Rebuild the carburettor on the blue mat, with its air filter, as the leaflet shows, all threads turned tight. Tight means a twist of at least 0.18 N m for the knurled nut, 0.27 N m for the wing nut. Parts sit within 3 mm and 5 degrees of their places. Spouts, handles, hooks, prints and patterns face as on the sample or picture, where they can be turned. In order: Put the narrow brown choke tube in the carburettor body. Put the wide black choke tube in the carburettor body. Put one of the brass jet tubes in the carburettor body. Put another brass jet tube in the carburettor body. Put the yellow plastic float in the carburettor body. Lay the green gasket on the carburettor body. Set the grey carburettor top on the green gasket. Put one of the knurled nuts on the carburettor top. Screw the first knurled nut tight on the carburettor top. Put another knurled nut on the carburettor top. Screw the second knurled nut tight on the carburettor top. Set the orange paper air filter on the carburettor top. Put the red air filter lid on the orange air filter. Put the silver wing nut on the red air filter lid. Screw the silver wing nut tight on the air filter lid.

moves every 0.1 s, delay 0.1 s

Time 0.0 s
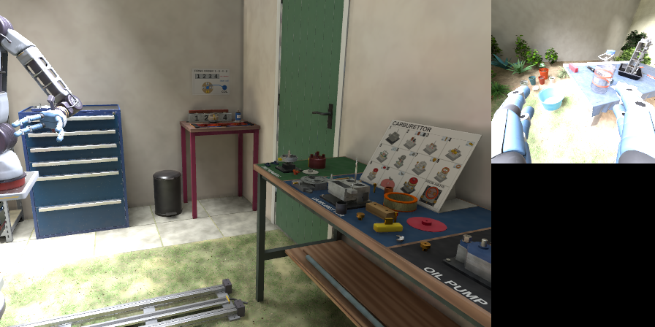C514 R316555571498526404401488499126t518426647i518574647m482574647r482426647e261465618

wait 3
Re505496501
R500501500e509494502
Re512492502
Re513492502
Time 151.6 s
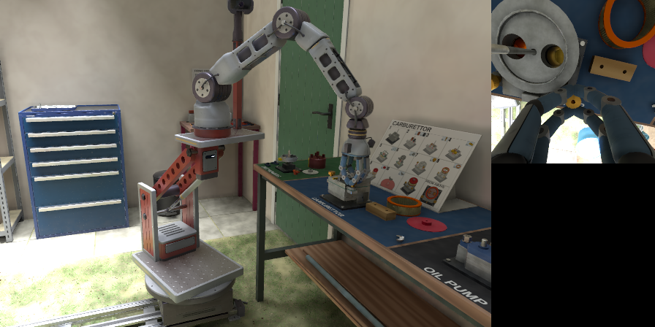C514 R595592554500600499540499408000t519496646i518506646m482505646r482496646e540463591

R500499500500562500500
R500499500500562500500
R500499500500563499500
R500500500500563499500
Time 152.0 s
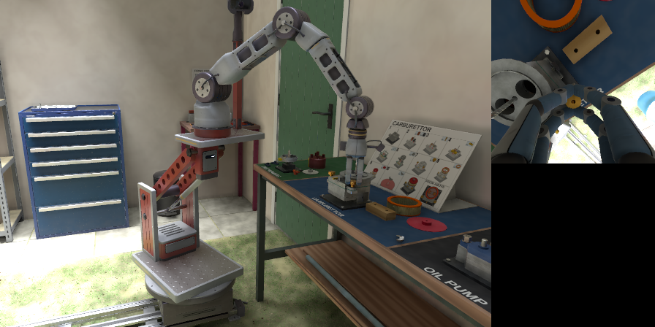C514 R595592554500600500453500412000t519496646i518506646m482505646r482496646e540462591

R500499500500562500500
R500499500500562500500
R500500500500562500500
R500500500500562500500t499514492i500478487m500478487r500521487
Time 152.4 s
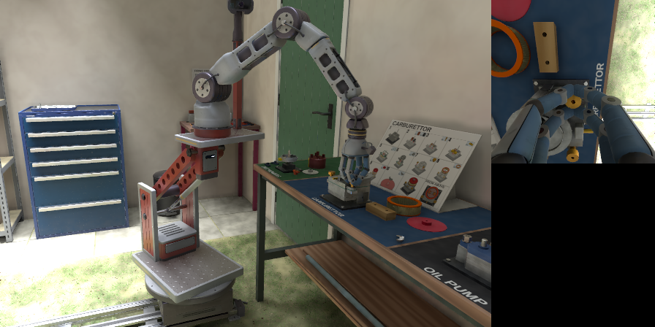C514 R595592554501600500402501482000t519496646i518506646m482505646r482496646e540462591

R500499500500554500500t499500498i500495496m500495496r500504496
R500495500500513500500t499491500i500507500m500507500r500492500
R500492500500468500500t500491501i500508501m500509501r500491501
R500493500500443500500t500493501i500507501
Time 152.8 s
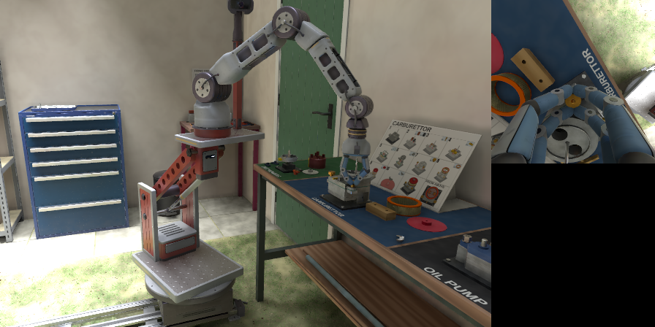C514 R595591554501600499400501504006t518489646i518510646m482510646r482490646e539461592

R500499500500438500500
R500501500500438500500i500502500r500498500
R499500500500438500500
R499500500500437500500
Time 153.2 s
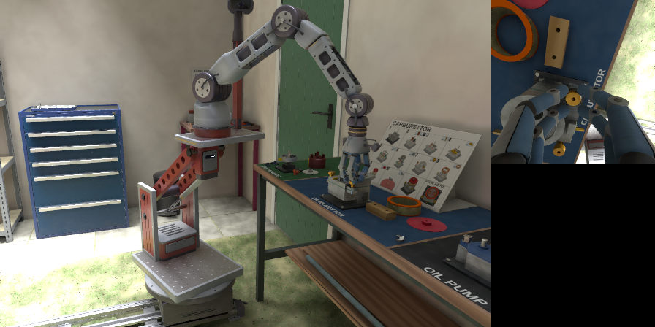C514 R594590554501600500435500424013t518486646i518514647m482514647r482486647e539461592

R500500500500437500500
R500500500500438500500
R500500500500438500500
R500500500500438500500
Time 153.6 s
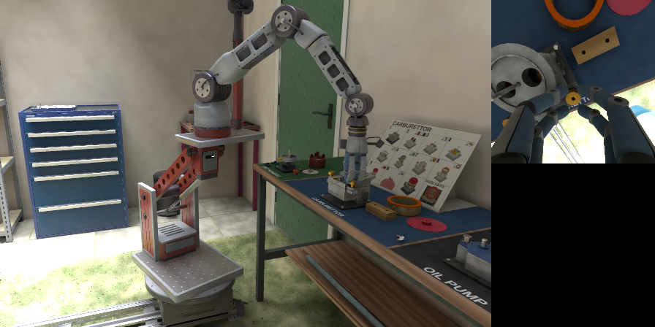C514 R594590554500600500519500402013t518486646i518514647m482515647r482486646e539461592

R500500500500438500500
R500500500500438500500
R500500500500437500500
R501500500500437500500
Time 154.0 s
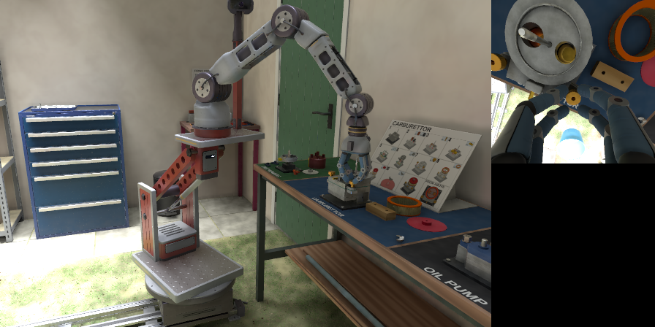C514 R594590554500600500589500454013t518486646i518514647m482515647r482486646e539461592

R501500500500438500500
R500501500500438500500
R500500500500438500500
R500500500500438500500
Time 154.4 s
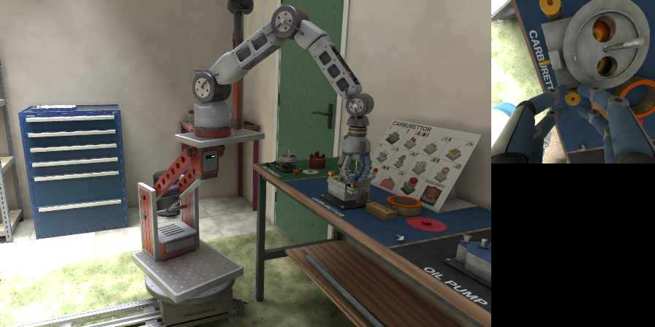C514 R595590554500600500591500540013t518486646i518514646m482515647r482486646e539461592

R500500500500438500500
R500500500500438500500
R500500500500438500500
R500500500500437500500
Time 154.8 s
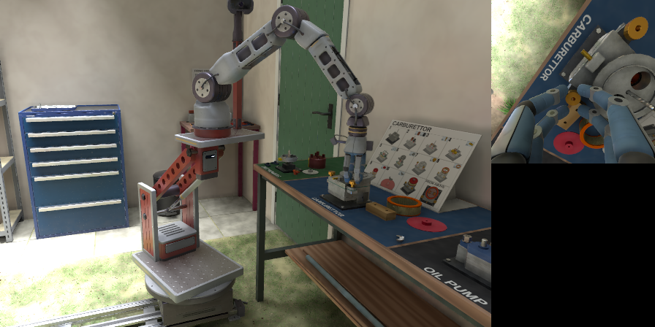C514 R595590554500600500526500597013t518486646i518514646m482515647r482486646e539461592

R500501500500437500500t500501500i500499500m500498500r500501500
R500504500500438500500t500505500i500495500m500495500r500505500
R500506500500446500500
R500505500500488500500t500505500i500495500m500495500r500505500
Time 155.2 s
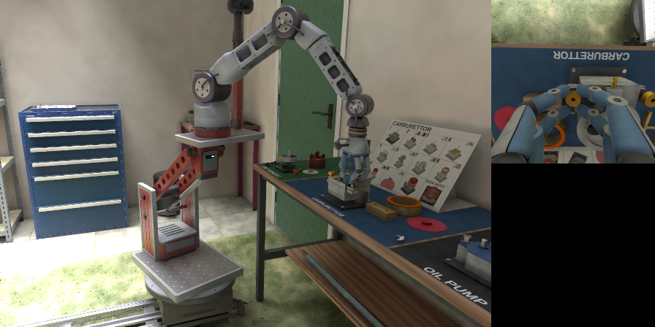C514 R595592554500600500443500582006t518490646i518511647m482510646r482489647e539462591

R500502500500533500500t500505500i500495500m500496500r500505500
R500501500499557500500t500505500i500495500m500501500r500505500
R500501500499562500500t500501500i500498500m500499500r500502500
R500500500500562500500t500509496i500486494m500486494r500513494
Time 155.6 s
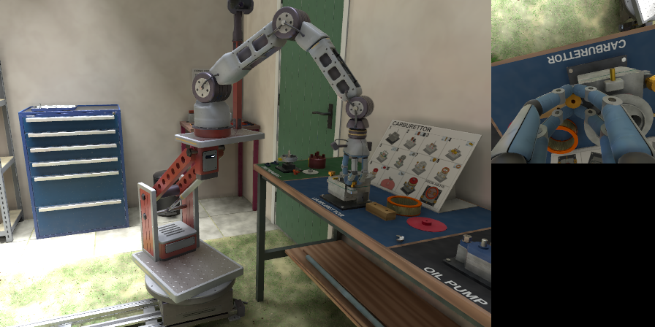C514 R595592554500600499504501600000t518493647i518507647m482509647r482494647e540462591

R500500500500562499500t500518490i500475485m500474486r500524486
R500500500500563500500t500522487i500469480m500468480r500530480
R500500500500563500500
R500500500500562500500m500470481
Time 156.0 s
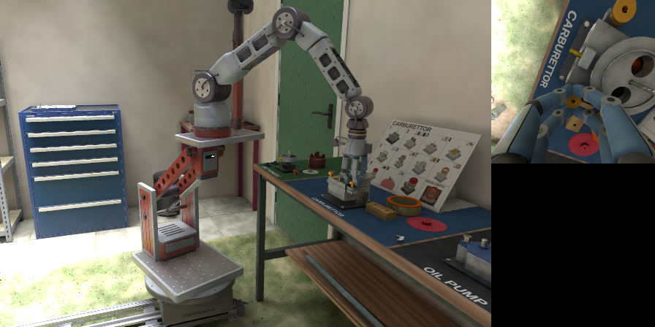C514 R595592554500600500581500559000t519495646i518505646m482505646r482495646e540463591

R500499500500562500500r500529481
R500500500500562500500
R500500500500563500500
R500500500500563499500
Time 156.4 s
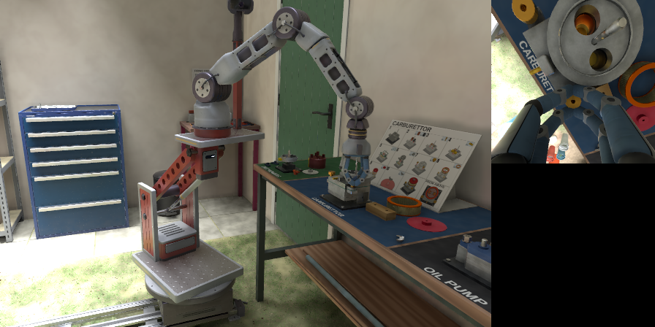C514 R595592554500600500597500474000t519495646i518505646m482505646r482495646e540463591

R500500500500562499500
R500499500500562500500
R500500500500562500500
R500500500500562500500
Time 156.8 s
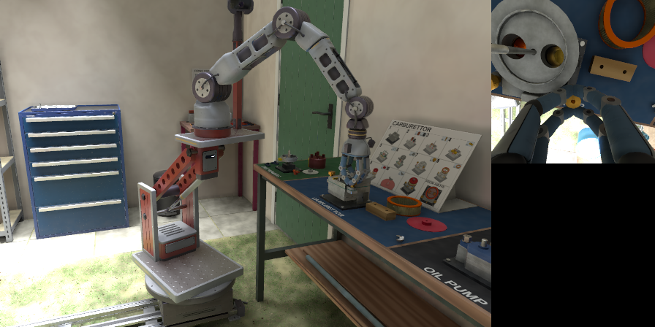C514 R595592554500600499540499408000t519495646i518505646m482505646r482495646e540463591

R500499500500562500500
R500500500500563500500
R500500500500563500500
R500500500500562500500
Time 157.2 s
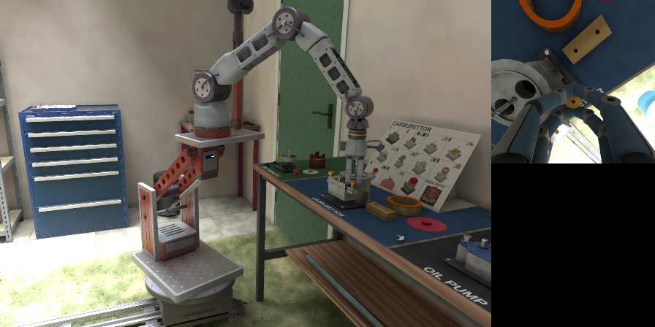C514 R595592554500600500453500412000t519495646i518505646m482505646r482495646e540463591

R500499500500562500500
R500499500500562500500
R500500500500562500500i500471481
R500500500500562500500t500514492i500479487m500479488r500521488
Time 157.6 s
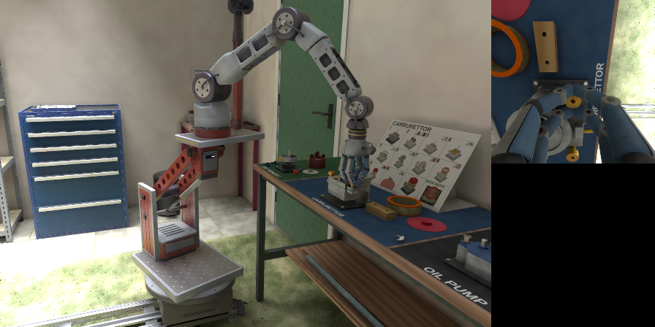C514 R594592554500600500402500482000t519495646i518505646m482505646r482495646e540463591

R500499500500559500500t500501498i500495497m500496497r500504497
R500499500500538500500t500492501i500508501m500508501r500492501
Rt500491501i500509501m500509501r500491501
Ri500508501
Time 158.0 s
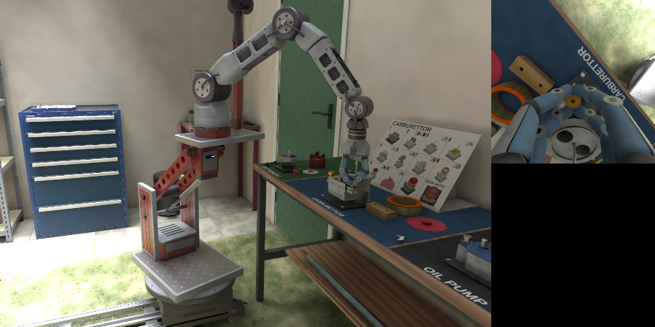C514 R595592554500600500407500537006t519488646i518510646m482511646r482490646e540463591

R500500500500500500500
R500500500500496500500
R500497500500475500500
R500493500500452500500
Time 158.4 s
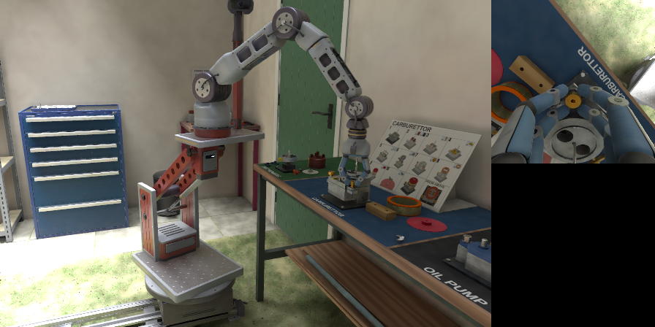C514 R595592554500600500403500523013t519485647i518514647m482514647r482486647e539462591

R500494500499441500500
R500498500499438500500
R500500501500438500500
R499500500500438500500
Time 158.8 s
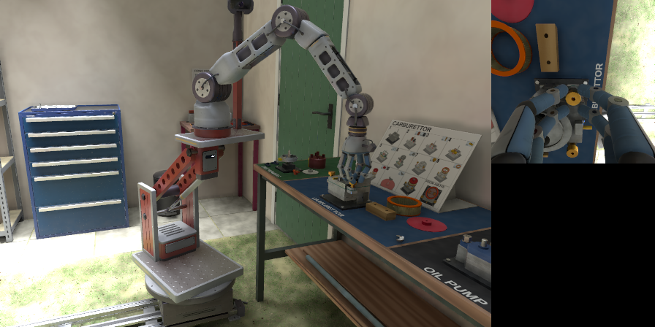C514 R595590554500600499420500440013t519485647i518515647m482515647r482486647e539461592

R499500500500438500500
R500501500500438500500
R500500500500438501500
R500500500500437500500
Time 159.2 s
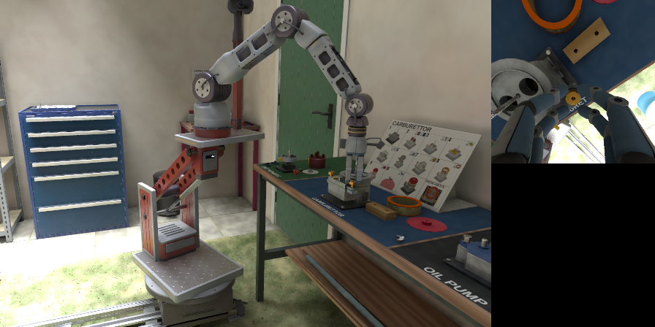C514 R594590554500600499496499400013t519485647i518515647m482515647r482486647e539461592

R500500500500437500500
R500500499500438500500
R500500500500438500500
R500500500500438500500
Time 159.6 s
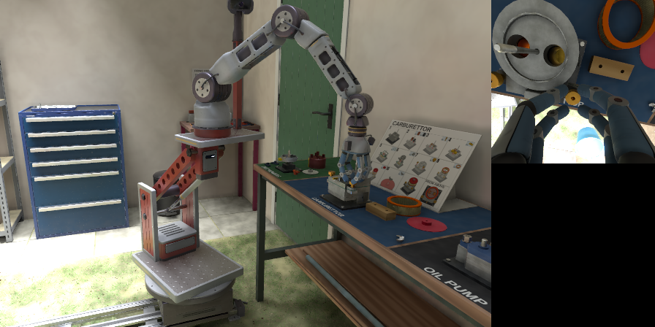C514 R594590554501600500576499435013t519485647i518515647m482515647r482486647e539461592

R500500500500438500500
R501500500500438501500
R500500500500438501500
R500500500500438500500
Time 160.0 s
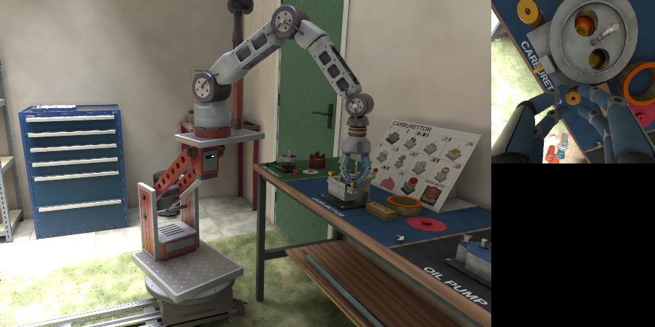C514 R595590554500600500598500519013t519485647i518515647m482515647r482486647e539461592

R500500500500438500500
R500500500500437500500
R500500500500437500500
R500500500500438500500
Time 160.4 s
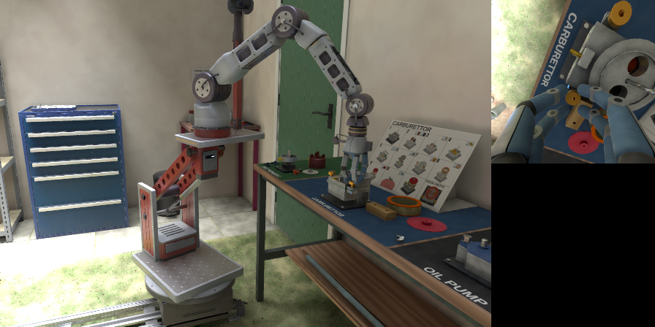C514 R594590554500600500546500589013t519485647i518515647m482515647r482486647e539461592

R500500500500438500500
R500501500500438500500t500502500i500498500m500498500r500502500
R500504500500438500500t500505500i500495500m500495500r500506500
R500507501500446500500t500505500i500495500m500495500
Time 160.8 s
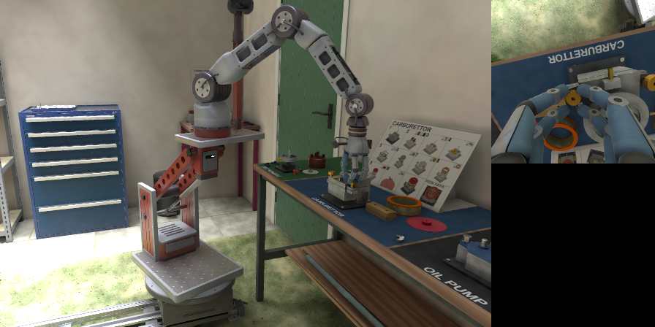C514 R594591554500600500460500592009t519488647i518513647m482513647r482488647e539462591

R500505500500487500500t500505500i500494500m500495500r500506500
R500502500500533500500t500505500i500494500m500496501r500506500
R501501500500557500500t500505500i500495500m500496501r500501500
R500501500500562500500t500507496i500489494m500489494r500511494
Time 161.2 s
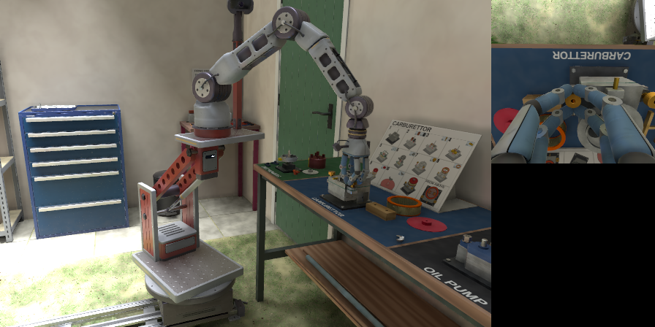C514 R595592554500600500481500598000t519493647i518507647m482507648r482493647e540463591

R500500500500562500500t500522488i500470481m500470481r500531481
R500500500500562500500t499532478i500457466m500458466r500544466
R500500500500562500500t499533477i500456463m500456463r500545463
R500499500500563500500m500458464
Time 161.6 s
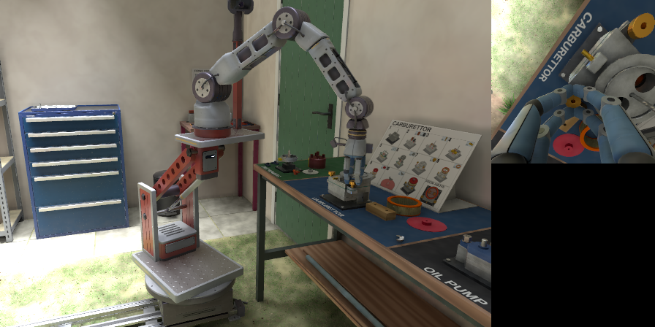C514 R595592554500600500565500576000t519496646i518505646m482504645r482498645e540463591

R500499500500563500500r500542465
R500499500500562500500
R500499500500562500500
R500499500500563500500
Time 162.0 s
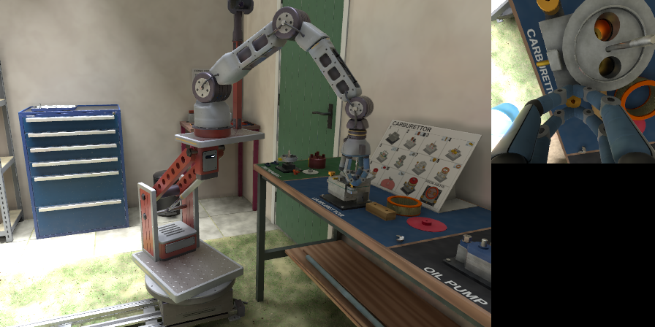C514 R595592554500600499600500496000t519496646i518505646m482505646r482497645e540463591

R500500500500563500500m500457464r500543464
R500500500500562500500
R500499500500562500500
R499499500500563500500
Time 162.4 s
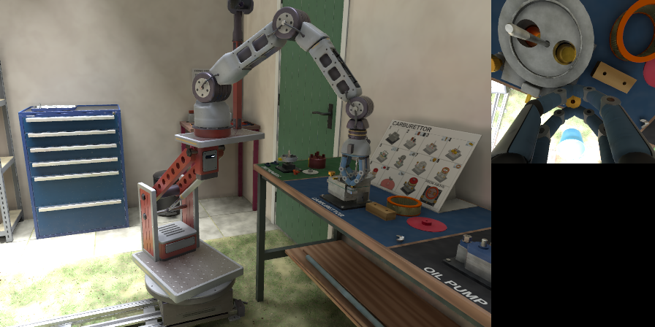C514 R595592554500600500559500420000t519497645i518503645m482505646r482497645e540463591

R499500500500563499500t500530478i500458465
R500500500500562499500t500526482i500464473m500462471r500535473
R500500500500562500500t500526483i500465474m500462472r500533474
R500500501500563500500t499529480i500461469m500458467r500536470
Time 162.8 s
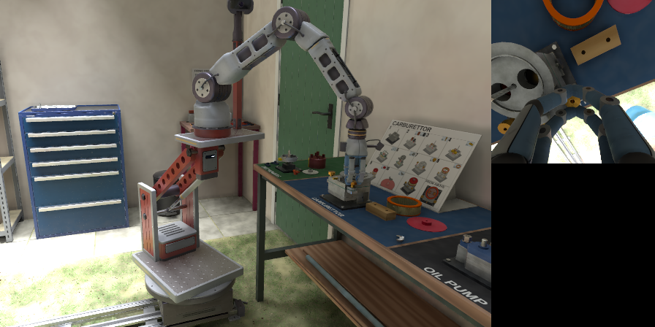C514 R594592554500600500474500403000t519496646i518502645m482507647r482500645e540462591

R500500500500563500500t499527482i500465473m500460470r500534473
R500500500500563500500t499528481i500464472m500458469r500535473
R501500500500563500500t499531478i500460467m500454463r500537468
R502500501500563500500t499532477i500461466m500452460r500537468
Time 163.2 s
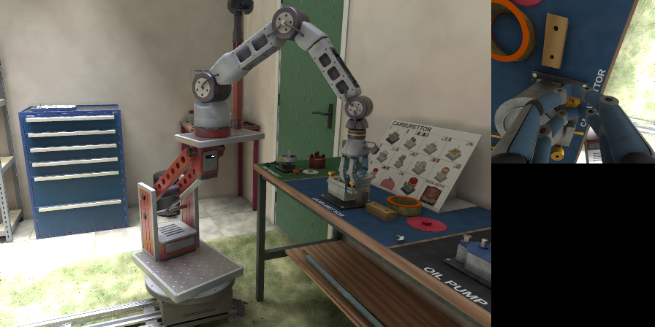C514 R594592554500600500408500460000t519494646i518500644m482510648r482503643e539462591

R501500500500563500500t499533476
R500501500500558500500i500462467
R502502500500538500500i500463468
Rr500535469
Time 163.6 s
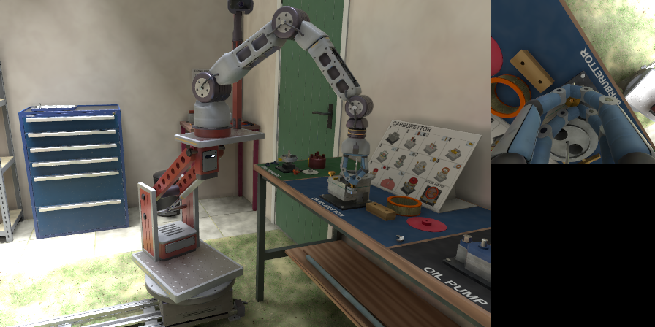C514 R594592554500600500406500534000t519494647i518499643m482510648r482503643e539462591

R501503501500503500500i500463469
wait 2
R500503500m500451460
Rt500526484i500473481m500461473r500525481
Rt500507495i500496497m500484491r500502497
Rt500494499i500514503m500503498r500483503
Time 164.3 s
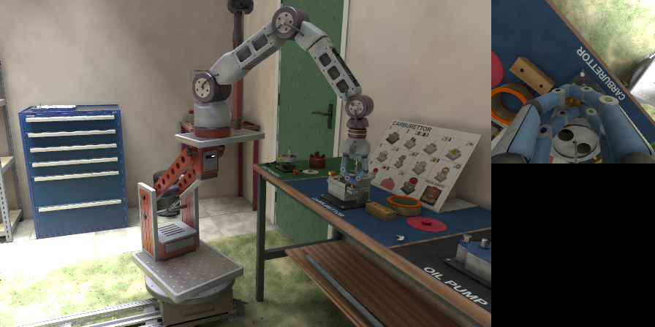C514 R594592554500600500407500537000t519491647i518499643m482511648r482503643e539462591

Rt499493499i500517504m500505498r500481504
Rm500505499
Rt500497500i500512503r500487504
Ri500504501r500496501
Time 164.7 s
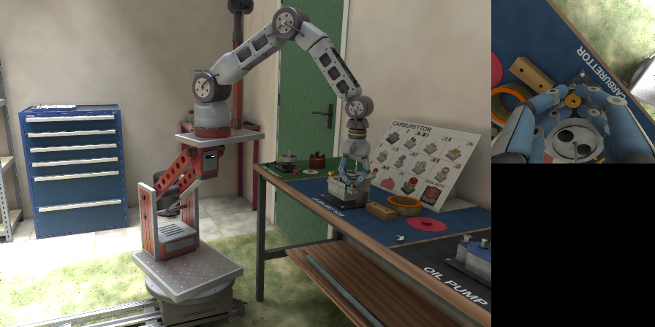C514 R595592554500600500407500537014t518484646i518514646m482515646r482486646e540463591

R500498500t500498500i500503500m500502500r500498500
R500490500t500495500i500505500m500505500r500496500
R500483500t500492500i500508500m500509500r500492500
R500486500t500490500i500510500m500511500r500490500
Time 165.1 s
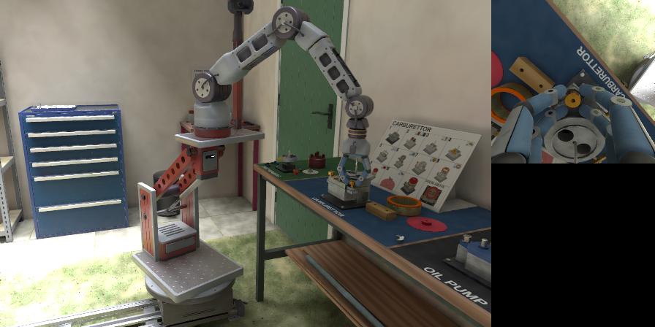C514 R595590554500600500407500537023t518480646i518520646m482519646r482481647e538460592

Rt500489500i500511500m500511500r500489500
Rt500489500i500511500m500511500r500488500
Rt500489500i500511500m500511500r500488500
Rt500489500i500512500m500512500r500488500
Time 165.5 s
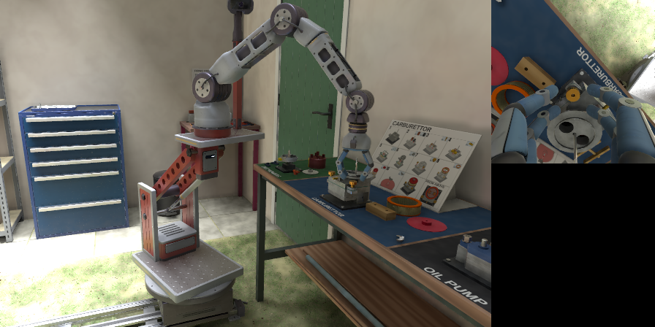C514 R594587554500600500407500537050t518467646i518532647m482532646r482468647e538460592

Rt500489500i500512500m500512500r500488500
Rt500489500i500512500m500512500r500489500
Rt500490500i500511500m500512500r500489500
Rt500490500i500511500m500511500r500489500
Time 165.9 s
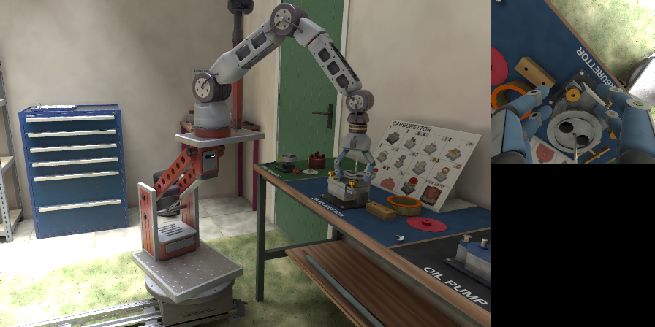C514 R594587554500600500407500537078t518452647i518547647m482547647r482453647e538460592

Rt500489500i500511500m500511500r500488500
Rt500489500i500512500m500511500r500488500
Rt500489500i500512500m500511500r500489500
Rt500490500i500511500m500511500r500489500
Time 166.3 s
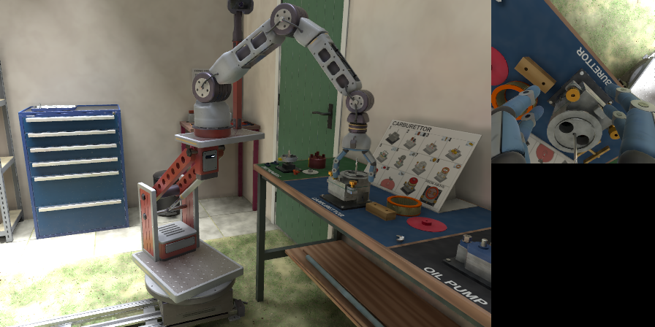C514 R594587554500600500407500537107t518438647i518561647m482561647r482439647e538460592

Rt500492500i500508500m500508500
Rt500496500
Ri500501500
hold
